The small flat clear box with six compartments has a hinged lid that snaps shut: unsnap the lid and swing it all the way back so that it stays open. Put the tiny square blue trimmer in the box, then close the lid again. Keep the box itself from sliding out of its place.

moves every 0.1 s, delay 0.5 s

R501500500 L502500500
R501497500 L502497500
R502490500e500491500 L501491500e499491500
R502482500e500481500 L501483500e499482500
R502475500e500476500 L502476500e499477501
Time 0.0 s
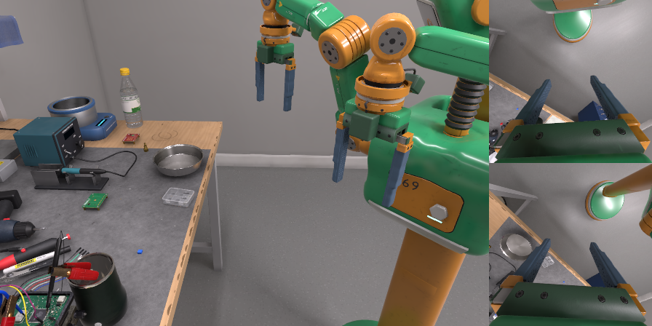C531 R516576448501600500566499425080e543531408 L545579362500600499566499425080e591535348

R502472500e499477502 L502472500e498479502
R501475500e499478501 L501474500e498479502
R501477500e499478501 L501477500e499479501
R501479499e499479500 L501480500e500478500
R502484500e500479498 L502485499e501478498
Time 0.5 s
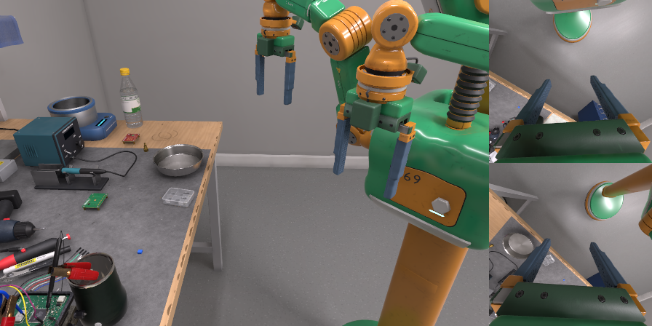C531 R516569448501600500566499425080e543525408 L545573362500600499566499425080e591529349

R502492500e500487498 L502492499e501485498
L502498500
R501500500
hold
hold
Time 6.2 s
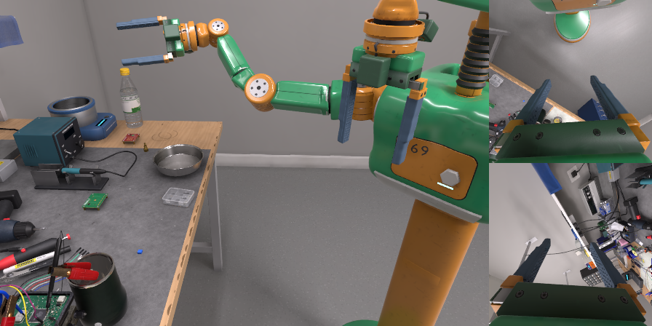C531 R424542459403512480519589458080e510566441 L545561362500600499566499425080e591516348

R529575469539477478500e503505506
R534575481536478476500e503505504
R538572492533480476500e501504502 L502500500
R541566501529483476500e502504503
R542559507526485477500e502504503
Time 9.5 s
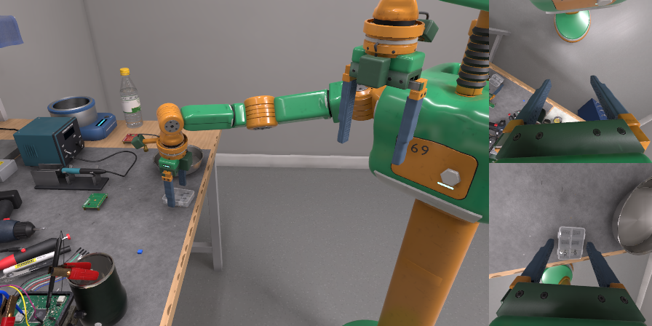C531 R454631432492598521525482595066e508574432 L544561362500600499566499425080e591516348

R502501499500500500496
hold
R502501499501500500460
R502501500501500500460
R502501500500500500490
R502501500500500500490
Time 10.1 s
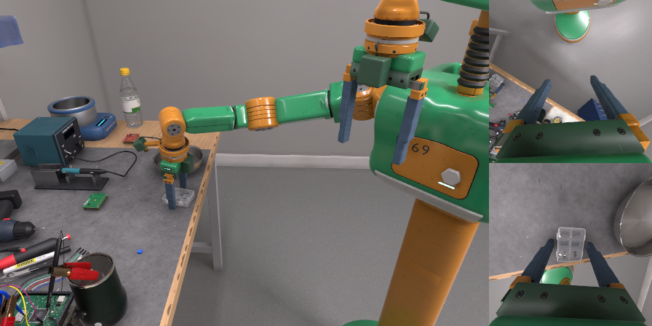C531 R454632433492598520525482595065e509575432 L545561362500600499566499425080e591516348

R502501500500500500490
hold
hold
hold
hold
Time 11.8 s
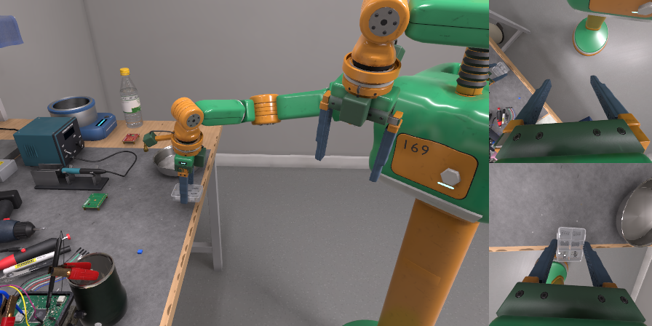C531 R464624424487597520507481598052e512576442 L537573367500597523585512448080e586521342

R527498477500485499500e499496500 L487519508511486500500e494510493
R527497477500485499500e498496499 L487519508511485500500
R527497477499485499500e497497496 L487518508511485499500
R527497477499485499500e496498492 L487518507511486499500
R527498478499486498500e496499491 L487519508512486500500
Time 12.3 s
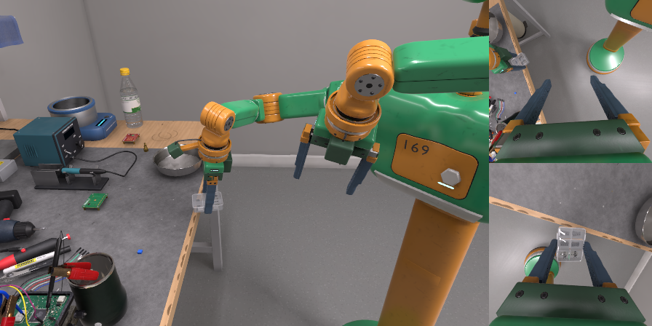C531 R477623412482597515481481596052e514576446 L530583372494591542595518475080e583526336

R525498479500487499500e495497490 L486519507512485500479
R521498482500488499500e495496490 L486519507511485499500
R517498485499491499500e496496492 L487518507511485499500
R510499491499495499500 L487518507511485499500
L486518507511486499500
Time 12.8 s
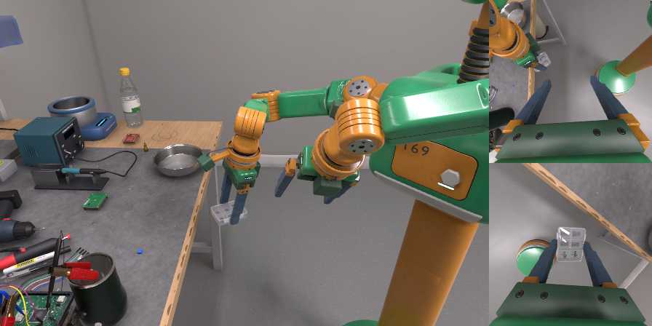C531 R490622401479597510456481588052e512575443 L522593376483581557598518504080e580532331

L486519507511486500500
L486518507512485500500
L487517505511486499500
R502499500 L488516505510487499500
L491513504507490499500
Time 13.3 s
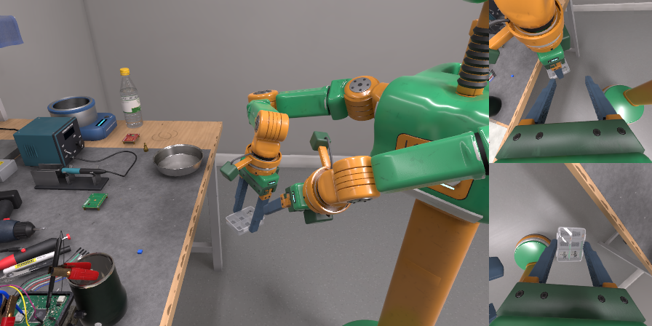C531 R497622395479598507445482581052e510573440 L514603380469568566594511532059e577542326

L494509503505493500500
L498504501503496500500
hold
hold
hold
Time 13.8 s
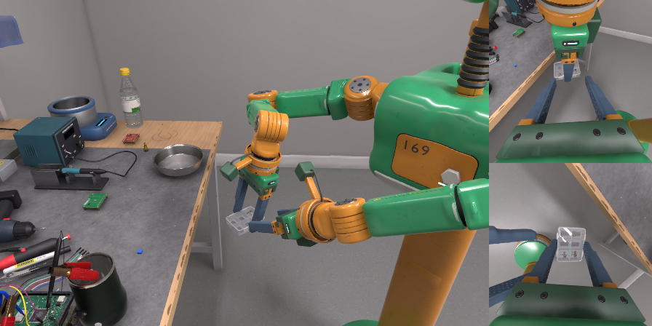C531 R497622395479598507445482582052e510573440 L507612383454556569584501554059e575555323

hold
hold
L502499501
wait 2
L502499500
hold
L501501500
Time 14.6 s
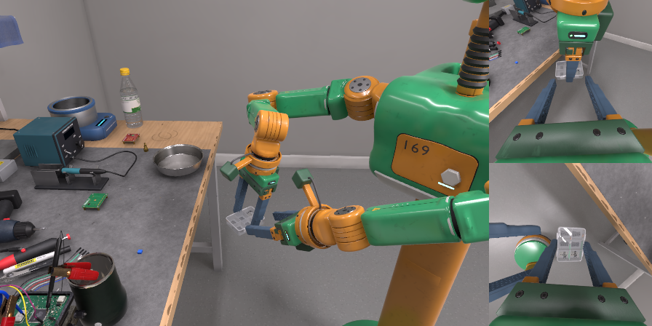C531 R497622395479598507445482582052e510573440 L506614383452555569582500557059e575556323

L499509503497500498500
L496517507494501496500
L495520508492501496500
L495518507493501496500
L497511505
L498504505
L499501503
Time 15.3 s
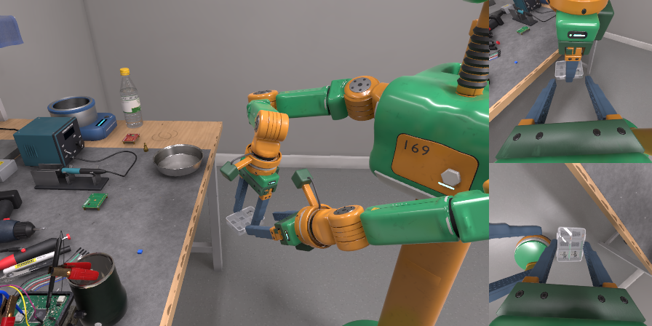C531 R497621395479598507445482582052e510573440 L505616384453557567582500557059e573557327

L500500502
L501500502
hold
L501499501
L501499500
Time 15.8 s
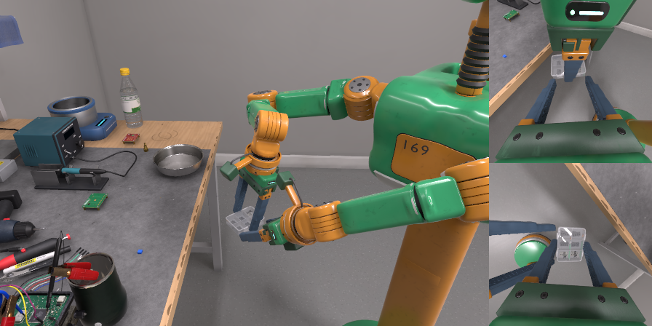C531 R497622395479598507445482582052e510573440 L503622387457564563583500556059e569558334

hold
L501500500500500500497
L500499500e500504500
L500498500e499505500
L500499500
hold
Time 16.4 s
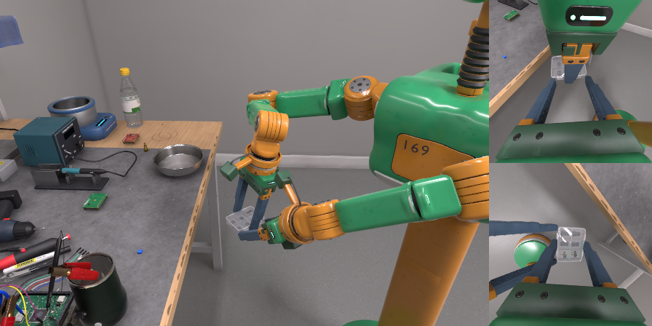C531 R497622395479598507445482582052e510573440 L502622388457564563583500556059e569558334

hold
L502499501500500500484
hold
hold
L501500501
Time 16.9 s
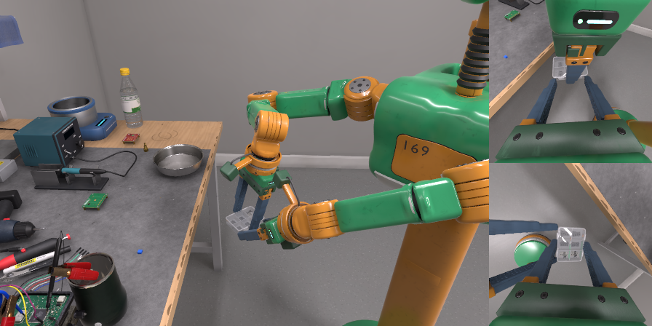C531 R497622395479598508445482582052e510574440 L502622387457565563583500556056e569559334

hold
L501497501500501501490
L501495501
R502500499500499500500 L502493501
L502492501501500500500
L501491502
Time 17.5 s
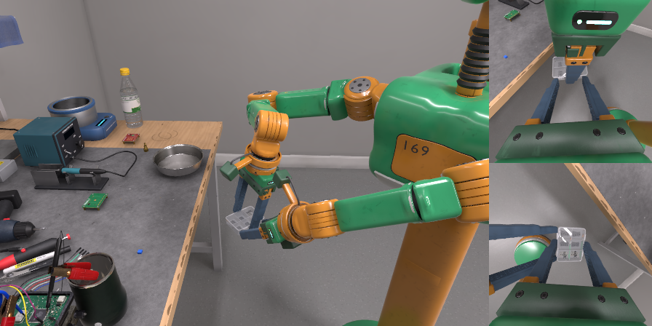C531 R497622395479597507445482582052e510573440 L502622388457565563583500556047e569559334

L501490502
L500488502
L500488503
L501494502
hold
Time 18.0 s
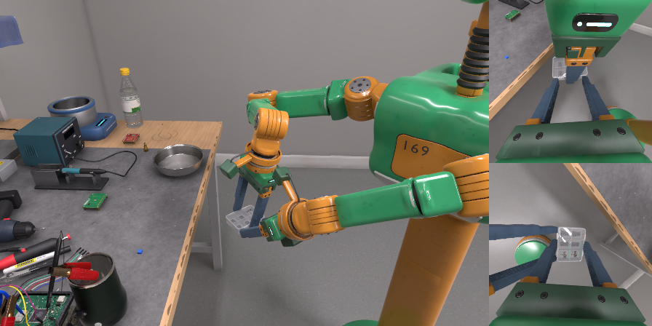C531 R497620395479598507445483582052e510573440 L502621387458566562583500556047e569557334

hold
hold
L501496502
L500494502
L500493503
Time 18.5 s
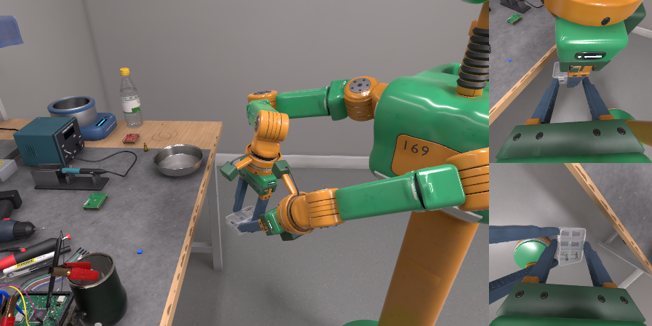C531 R497621395479597508445482581052e510573440 L501617388457565563583500556047e570555334

L500492503
L500493503
L500494503
hold
hold
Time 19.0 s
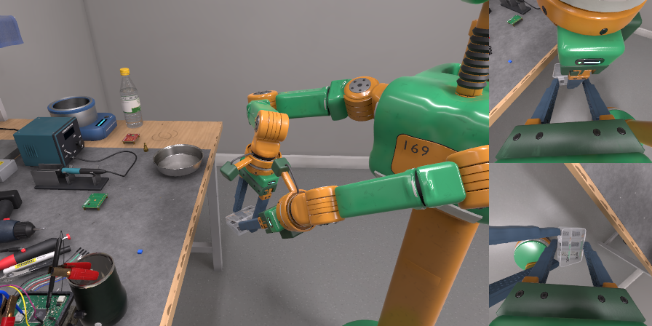C531 R497621395479597507445482581052e510573440 L501616388457565563583500556047e570554335

hold
R502500500500500500507 L501499500501500501507
L502500500
R502500500500500500507
R501499500500500500507 L502500499500500500507
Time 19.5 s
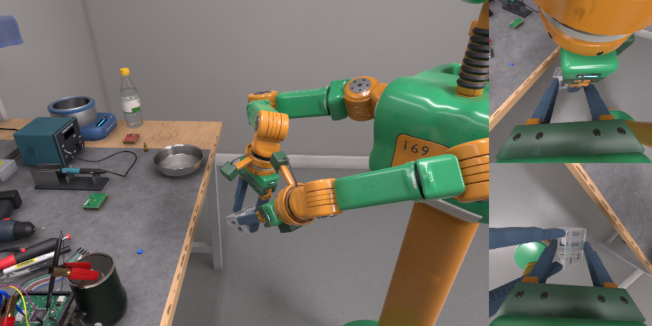C531 R497622395479597507445482581053e510573440 L501614389457565563583500556047e569553335

R501499500
hold
hold
L501499500
hold
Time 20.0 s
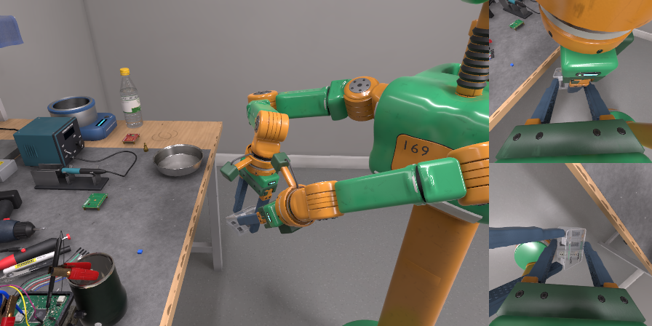C531 R497622395479598507445482581054e510574440 L501614389457564563583500556047e570554335

hold
R502500500500500500509 L502499500500500501500
hold
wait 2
L501500500
hold
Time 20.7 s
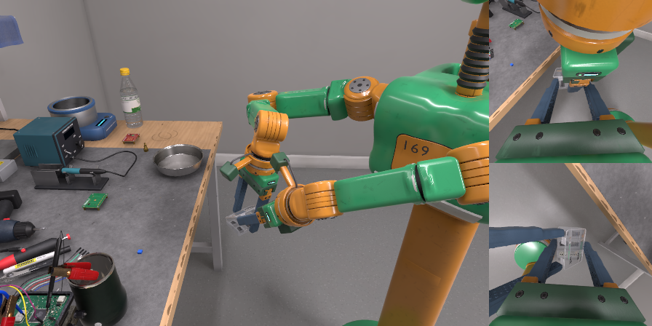C531 R497622395479598507445482582054e510573440 L501614389457565563583500556047e570554335

hold
hold
R501499500500499500509 L502499500500500500509
L502499500500500500513
hold
hold
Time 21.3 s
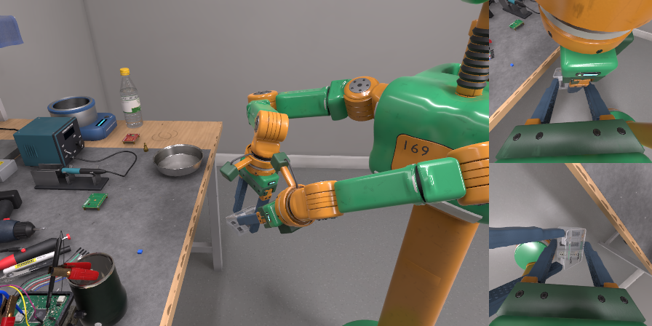C531 R497622395479598507445482582054e510574440 L501614389457564563583500556047e570554335

L501500499
hold
L502500500
hold
hold
R502499500500500501506 L506505493
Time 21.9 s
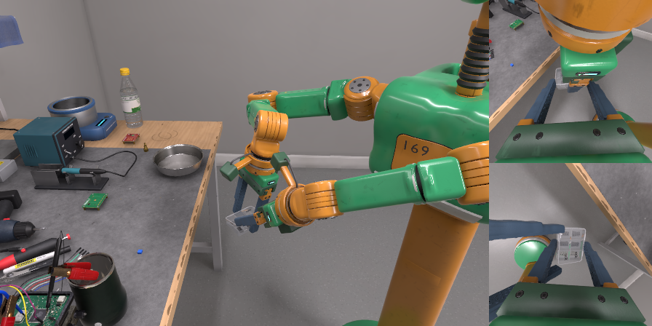C531 R497622395479598507444482581053e510573440 L501614389457564563583500556060e570554335

L510510487
L508515490
R501500499500500500506 L503517497
R501500500 L499513504
L497505507499500500500
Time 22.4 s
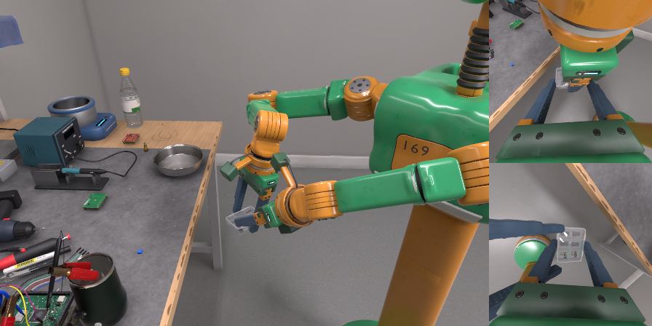C531 R497622395479598507444482581053e510573440 L501615388457564563583500556060e570554334

L498501505
hold
hold
hold
hold
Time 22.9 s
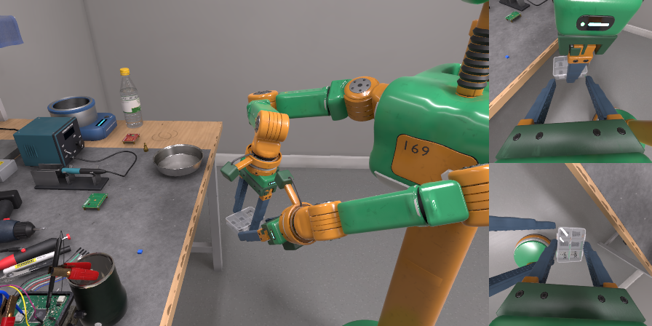C531 R497622395479597507444482581052e511573440 L502621387457564563583500556060e570559333

hold
L502499500500500500480
hold
hold
hold
L501499500
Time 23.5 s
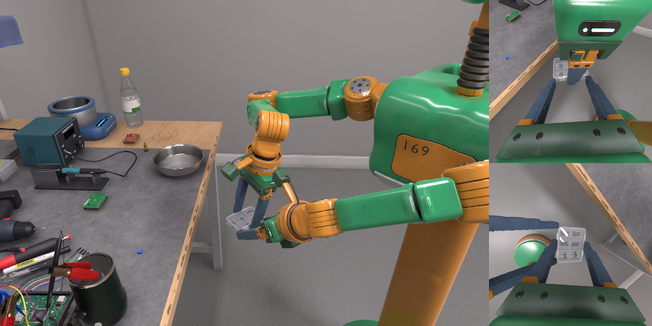C531 R497622395479597507444482581052e511573440 L501621387457565563583500556060e569559333

L502497500500500501490
L502494500
L501491500
L501490501
L500490502
L500490502
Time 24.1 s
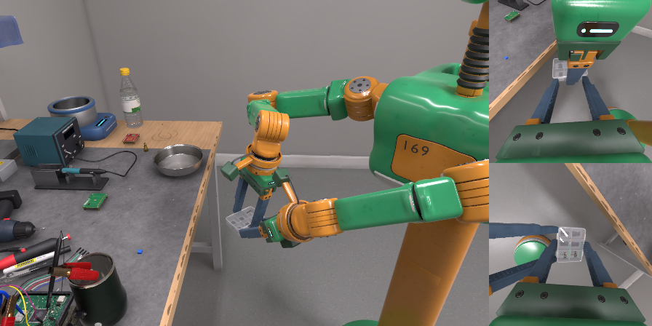C531 R497622395479597507444482581052e510573440 L502621387458565563583500556047e569558333

L499490503
L499491503
L499492503
L500495502
L501497501
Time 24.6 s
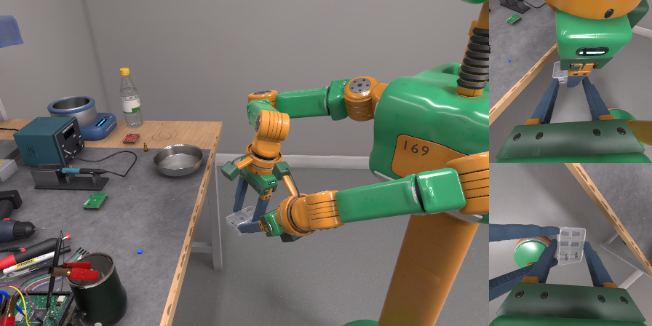C531 R497621395478597507444482581053e510573440 L501617388457565563583500556047e570555334

R502500500500500500506
hold
hold
L501499500
hold
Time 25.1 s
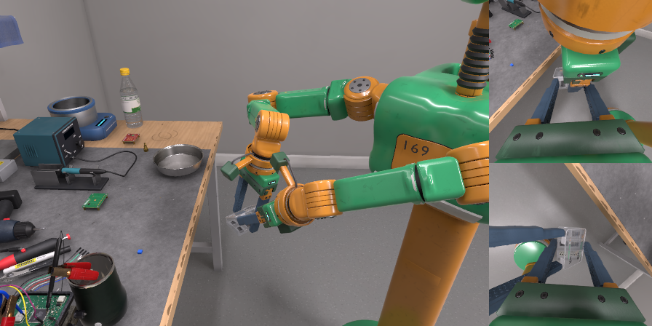C531 R497622395479597507444482581053e510573440 L500614389457565563583500556047e569554335

hold
R501500500500500499509
hold
R501501500
R501501500499500500500
R501501500498500499500
R501501501497500498500
R501501501496501497500
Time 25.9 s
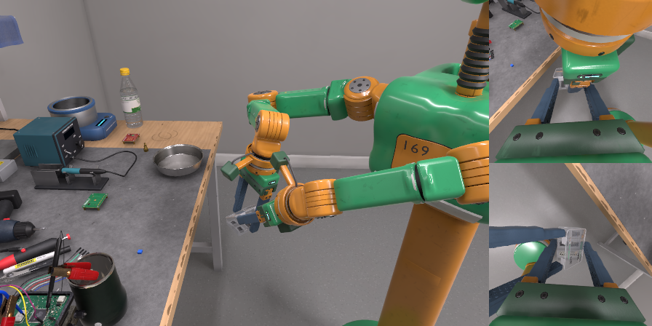C531 R497622395479598507444482581054e510573440 L500614389457565563583500556047e569554335

R501501501496501497500
R501501500496500498500
R500502500496500498500
R500502501496500498500
R501501501497501498500
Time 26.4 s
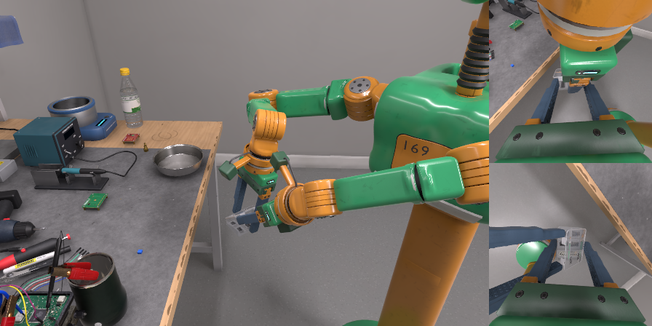C531 R497622395482598504444486582054e511573443 L500614389457565563583501556047e569554335

R501500501498501499500
R501500500498500499500
hold
hold
R501500501500501500500
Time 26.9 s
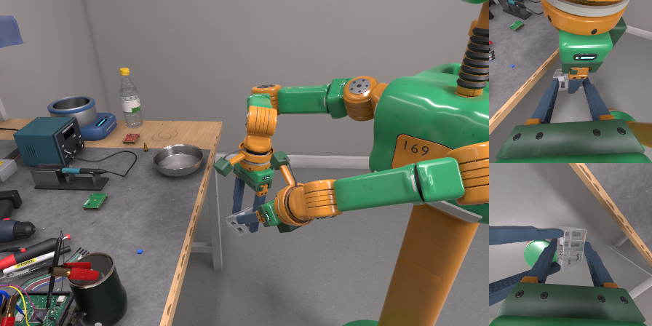C531 R497623395486599496443495582054e513571447 L500614390457564563583501556047e569554335

R501501501499501499500
R501501501498500499500
R500500500497500498500
R501500500497500498500
R501500500497501498500
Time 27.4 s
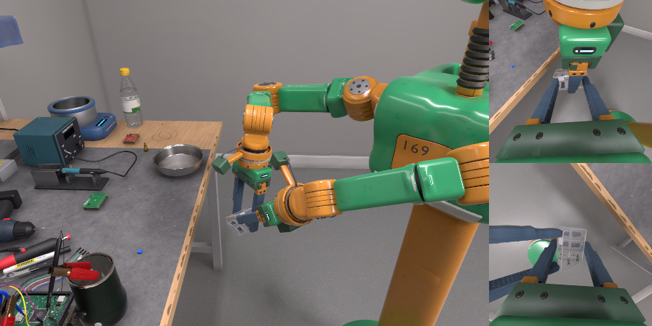C531 R497623395488599494443498582053e513571448 L500614389457564563583501556047e569554335

R501501500496500498500
R501501500496500498500
hold
R501500500499500499500
R501500500
